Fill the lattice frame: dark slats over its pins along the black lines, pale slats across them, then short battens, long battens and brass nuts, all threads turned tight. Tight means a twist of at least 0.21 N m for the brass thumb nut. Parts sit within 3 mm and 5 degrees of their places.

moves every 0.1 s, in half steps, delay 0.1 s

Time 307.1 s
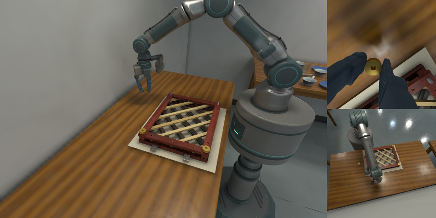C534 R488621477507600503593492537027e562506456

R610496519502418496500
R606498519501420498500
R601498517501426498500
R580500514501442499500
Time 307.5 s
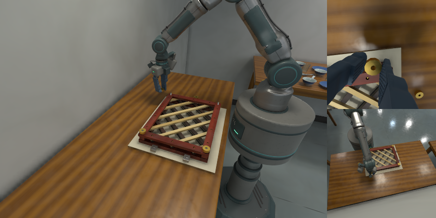C534 R509621481505600508559490580027e575495456

R555500509502460499500
R527500503500478500500
R512500501
hold
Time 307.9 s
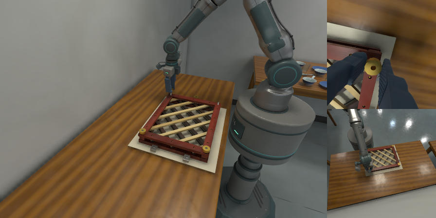C534 R516621482504600509542490590027e579492456

R504498498
hold
hold
hold
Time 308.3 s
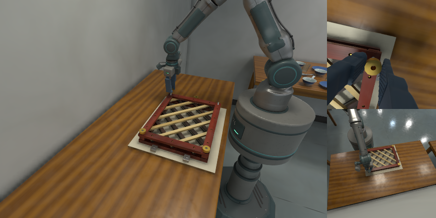C534 R517621482504600509543490590027e579492456

hold
hold
hold
R500498500
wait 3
R503502497
R503506497
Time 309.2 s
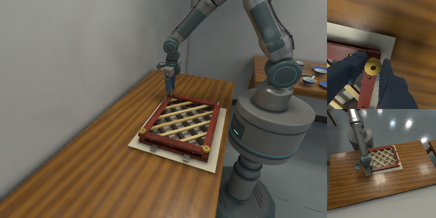C534 R516622482504600509543490590027e579492456

R503508497
R501506497
R502504499
R502506499
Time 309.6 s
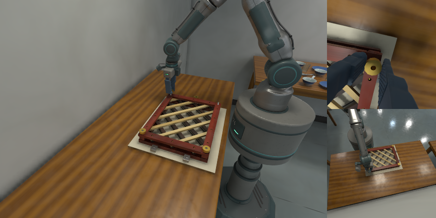C534 R516624482504600509543490590027e578492456

R504508498
R503508497
R501506497
R502502499
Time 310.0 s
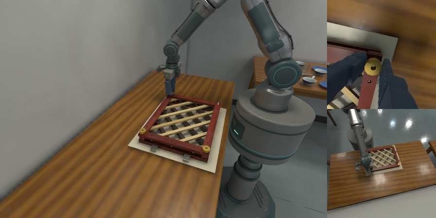C534 R516626482504600509543490590027e577493456

R502502499
R502500499
hold
hold
R505500498500522500500
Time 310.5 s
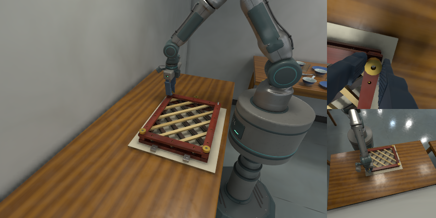C534 R516626482504599509543490590027e576494457

R507500495500548500500
R510500493500582500500
R511498488500604500500
R510498487502618499500
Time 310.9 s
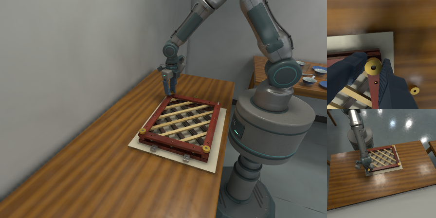C534 R518626481508600506580490559027e576494457

R507498485501620498500
R504498484500620500500
R500498484500618500500
R497498484500618500500
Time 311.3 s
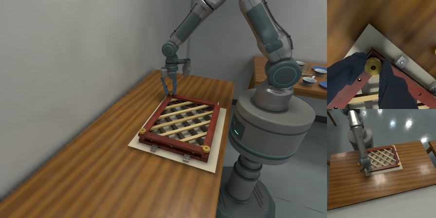C534 R519626478510600499598490482027e576495458

R494498485500620500500
R491498486500620500500
R488498489500620500500
R486498491500620500500
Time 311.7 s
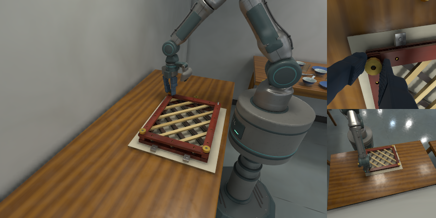C534 R518626476506600493562490422027e576495459

R485498494500620500500
R484498498500618500500
R484498501500618500500
R484498504500620502500
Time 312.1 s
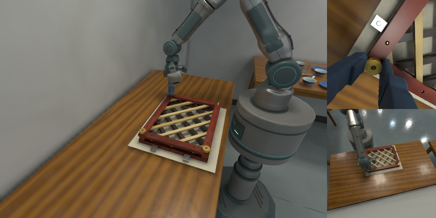C534 R515626475499599490475490404027e577494459

R485498507502620502500
R489498510503620501500
R491498512501618502500
R494498513502618501500
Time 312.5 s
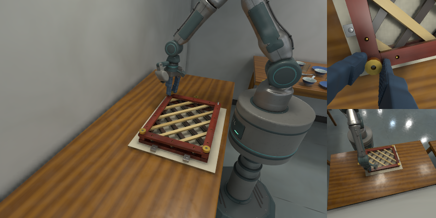C534 R512626477492600495412490454027e578493458

R497498514502618501500
R500498515502620501500
R503498514500618500500
R505498514500618500500
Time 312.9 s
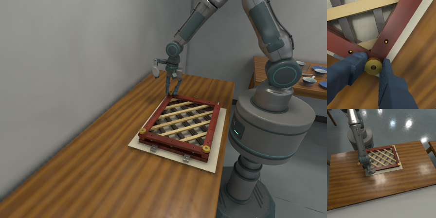C534 R512626479491600502403490523027e578493458

R508498512501618502500
R510498510503620501500
R512498508502616499500
R512498504501596498500
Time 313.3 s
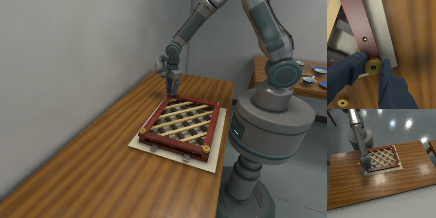C534 R513626482496600509459490591027e578493457

R510498503502572501500
R506498502502540501500
hold
hold
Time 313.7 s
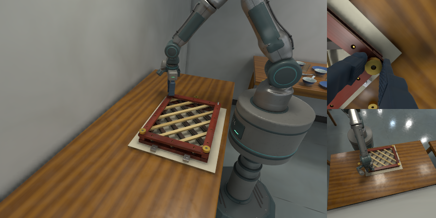C534 R515626482499600510491490599027e577493456

hold
R502498502500500500514
R501498506500496500500
R497498506500478500500
R494498501500454500500
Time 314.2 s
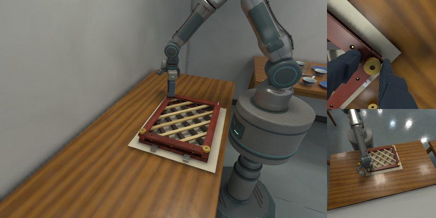C534 R514626483499600510491490599041e577493457

R490496496500424500500
R488496491499402502500
R488496486499390502500
R489498483499388502500
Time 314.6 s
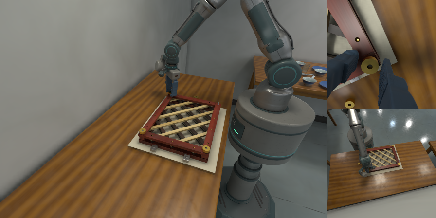C534 R512626483494600508439490579041e578493457

R493498482500386500500
R495498482500386500500
R500498480499386503500
R504498481498386502500
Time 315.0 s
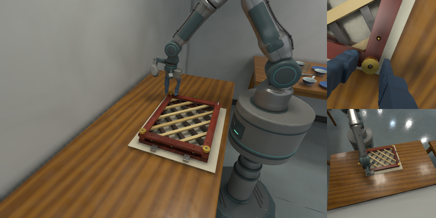C534 R510626479491600502401490512041e578493458

R508498480498386500500
R510496482500388500500
R513498484500388500500
R516496487499386502500
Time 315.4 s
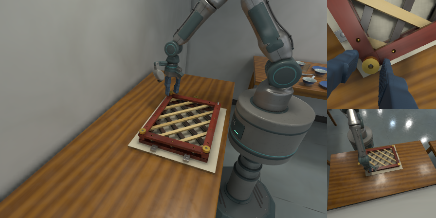C534 R511626476492600495416490447041e578493458

R517498489497386500500
R519498492500386500500
R520498496500386500500
R520496500500386500500
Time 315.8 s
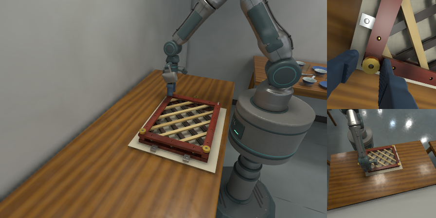C534 R514626474498599490478490403041e577494459

R520496504500388500500
R519498506500388500500
R518498508500388500500
R514498512500386500500
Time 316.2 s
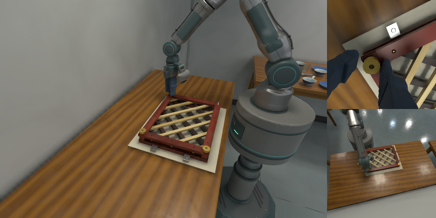C534 R518626475506600492561490421041e576494459

R511496514500386500500
R508498516500388500500
R505498517500388500500
R501498516500388500500
